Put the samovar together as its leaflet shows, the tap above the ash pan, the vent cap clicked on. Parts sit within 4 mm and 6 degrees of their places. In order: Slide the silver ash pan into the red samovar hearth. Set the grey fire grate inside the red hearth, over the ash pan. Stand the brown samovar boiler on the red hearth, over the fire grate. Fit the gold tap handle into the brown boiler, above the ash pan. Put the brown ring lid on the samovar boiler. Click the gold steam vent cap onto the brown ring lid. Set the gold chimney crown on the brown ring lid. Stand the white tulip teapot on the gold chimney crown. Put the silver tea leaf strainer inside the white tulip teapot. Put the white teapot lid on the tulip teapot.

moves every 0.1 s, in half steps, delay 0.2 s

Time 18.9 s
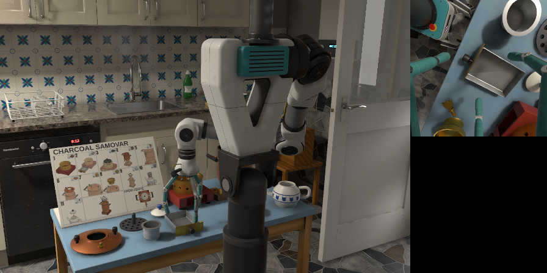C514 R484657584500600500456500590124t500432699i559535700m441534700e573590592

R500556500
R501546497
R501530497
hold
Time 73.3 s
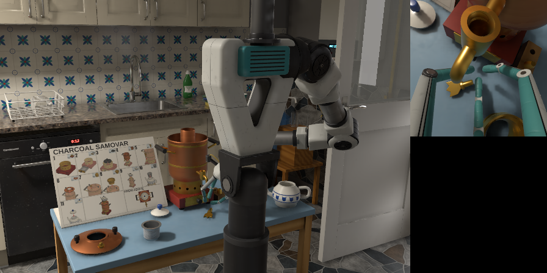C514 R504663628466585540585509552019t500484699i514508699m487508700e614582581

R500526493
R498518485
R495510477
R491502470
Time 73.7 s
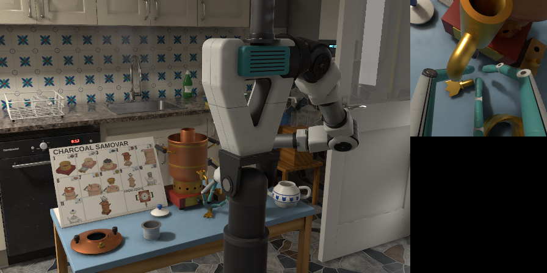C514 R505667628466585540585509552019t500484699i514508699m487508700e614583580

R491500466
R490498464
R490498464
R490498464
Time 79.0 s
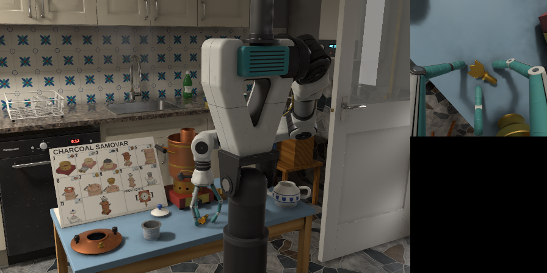C514 R498672602500600500555500584059t500464700i531518699m469518700e584579601

Ri496497500m505497500
Ri497498501m503499501
Rm503499501
Ri497499501m503499501
Ri497499501m503498501
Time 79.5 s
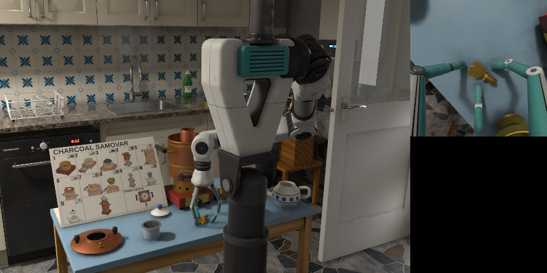C514 R498672602500600500555500584055t500464700i528516700m472516700e584579601

R499498498i497499501
Ri497498501m503498501
Ri496498501
Ri497497501m503498501
Ri497497501m503498501
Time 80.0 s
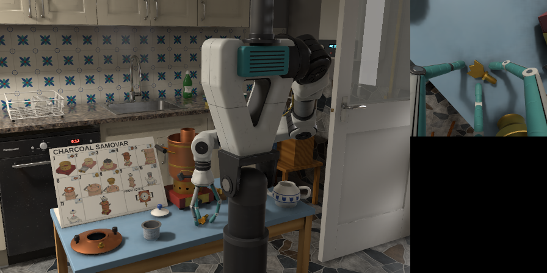C514 R498672602500600500555500584050t500464700i525515701m474515702e584578601

Ri496496500m503498500
Ri497498500m503498500
Ri499500500
Ri501501501m500499501
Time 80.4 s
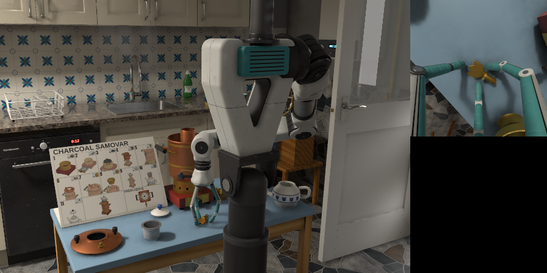C514 R498672602500600500555500584046t500464700i521511702m476514702e584578601

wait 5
R501500497
hold
hold
hold
hold
Ri499499500
Ri498498500
hold
hold
R500498496i498498500
R500496496i498498500
Ri498498500
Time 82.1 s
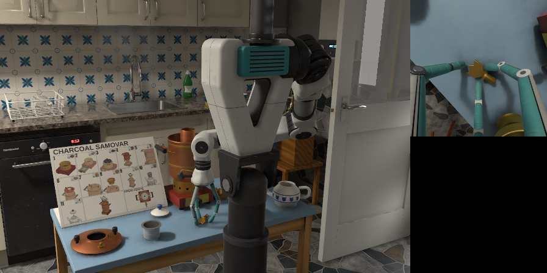C514 R498672602500600500555500584043t500464700i519510703m477513703e584578601

Rm500499500
hold
Rm501500500
hold
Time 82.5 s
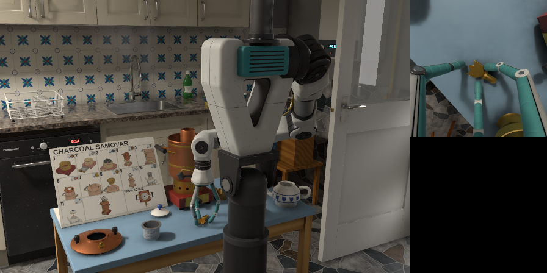C514 R498672602500600500555500584042t500464700i517508703m476512703e584578601

Rt500508500i507506497m499502497
Rt500504500i511508497m495504497
Rm495504497
Ri506504499m496503499
hold
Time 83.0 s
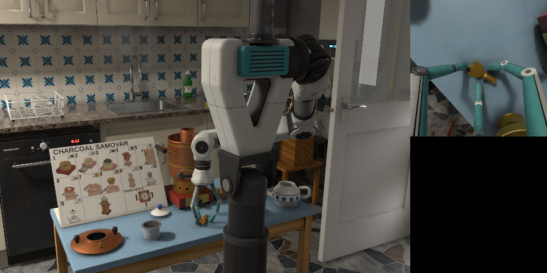C514 R498672602500600500555500584046t500469700i525514700m475514700e584578601

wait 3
Ri497498501m504498501
Ri497499501m503498501
Ri497499501
Ri497499501m503498501
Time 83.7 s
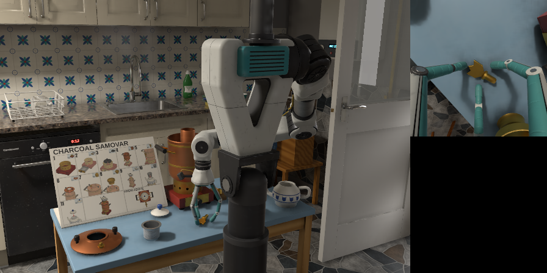C514 R498672602500600500555500584051t500468700i528516700m473516700e584578601

Ri497498501m503498501
Ri497498501m504498501
Ri496497500m505497500
Ri495497500m505497500
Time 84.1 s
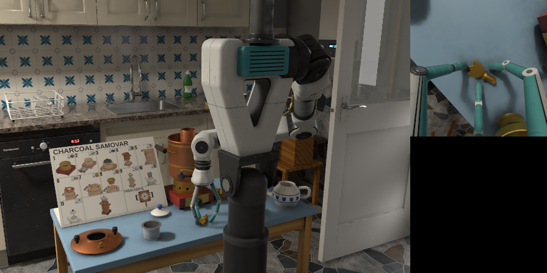C514 R498672602500600500555500584045t500468700i524514701m477513701e584578601

Ri495497500m505497499
Ri495497500m505497499
Ri495497499m505497499
Ri494497499m505497500
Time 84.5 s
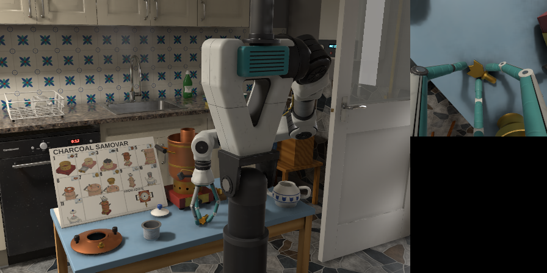C514 R498672602500600500555500584036t500468700i519511701m483510701e584578601

Ri494497499m505497500
Ri494498499m505497499
Rm507497498
Rm506498498
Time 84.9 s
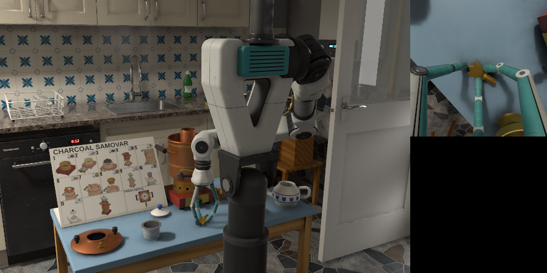C514 R498672602500600500555500584030t500468700i515508701m486507701e584578601

Rm506499499
Rm505500499
R499494498
R499490498
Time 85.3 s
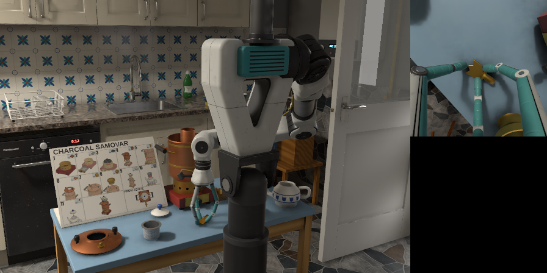C514 R498672602500600500555500584029t500468700i515507701m487506701e584578601

R499484498
R501480497
R501476497
R501474497
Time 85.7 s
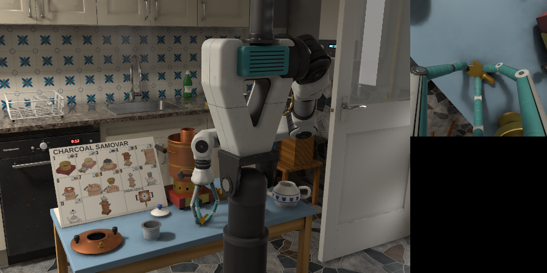C514 R497671602500600500555500584029t500468700i515507701m487506701e584578601

R498480497
hold
hold
R499496498
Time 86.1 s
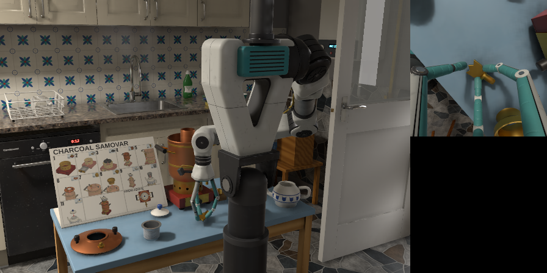C514 R498667602500600500555500584029t500468700i515507701m487506701e585577602

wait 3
R503488493
R506478487
R515474475
R520474464
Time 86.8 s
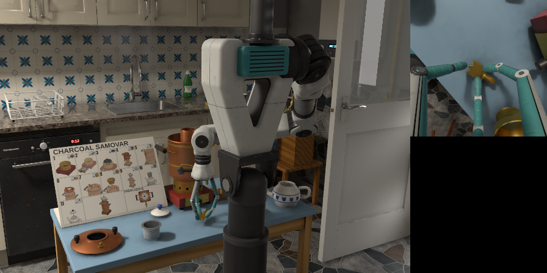C514 R498666602500600500555500584029t500468700i515507701m487506701e585576602

R522470463
R519462470499502503500
R516460483501510509500
R512466493500518516500
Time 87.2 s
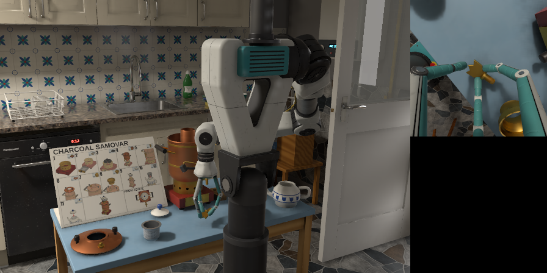C514 R501662597500600500554500584029t500468700i515507701m487506701e588575602

R511472498502524522500
R507474500501526525500
R505472501499526526500
R505472501498526524500
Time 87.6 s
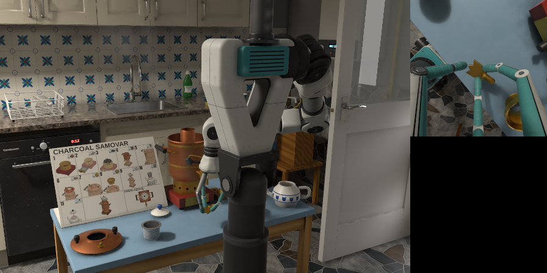C514 R502656596492600501561504579029t500468700i515507701m487506701e596573602

R505474501497526525500
R505474504497526525500
R505474504497526525500
R505474504497526525500
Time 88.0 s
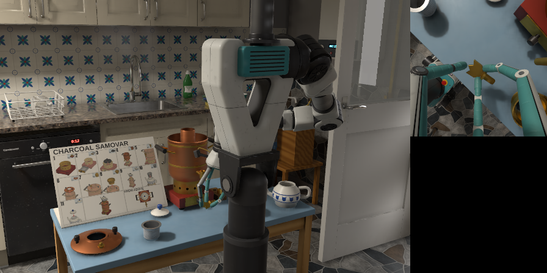C514 R503652596478597502571515569029t500468700i515507701m487506701e607569599

R505474504497526525500
R504474502497526525500
R502474503497526525500
R502474503497526525500
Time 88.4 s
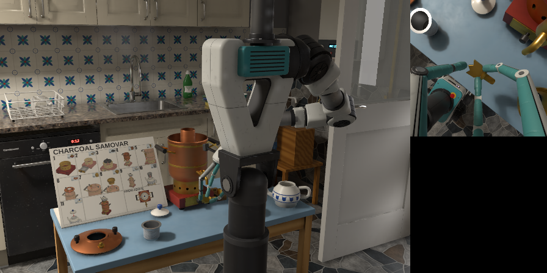C514 R503648598464593505578527556029t500468700i515507701m487506701e616565595

R502474503497526525500
R502474503497526525500
R502474503499526526500
R502474503499526526500
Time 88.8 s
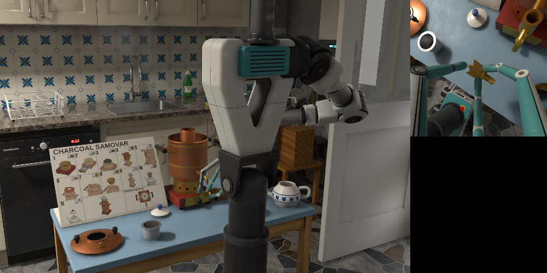C514 R502643599452587509581540543029t500468700i515507701m487506701e624561592

R502474503501528525500
R499474503499528526500
R500474504501528525500
R499474505501526525500
